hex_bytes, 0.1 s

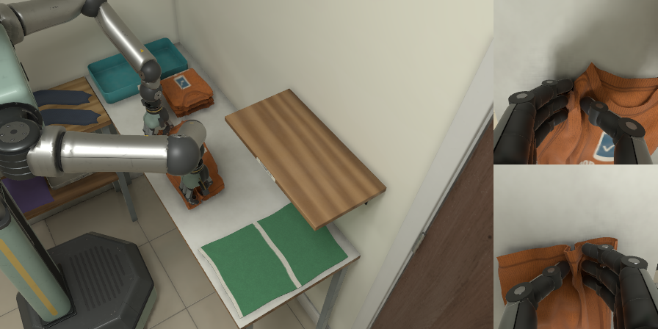R -158 1351 950, 0 100 1, -85 1 -53, 14, tips 0 -16 145, 23 16 146, 0 15 146, -23 15 146. L -314 1352 1209, 0 100 0, 85 0 53, 14, tips 0 15 144, 23 -13 146, 0 -17 146, -23 -17 146. Base. Camera 2130, 1 78 62, 100 -1 0

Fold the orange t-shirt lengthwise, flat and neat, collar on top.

8007F7800800800800F4C8008108008007F08058007EE8008007EE8007FE80A802800800800EFA8007E480780081880080080E7FF80080E800800800800
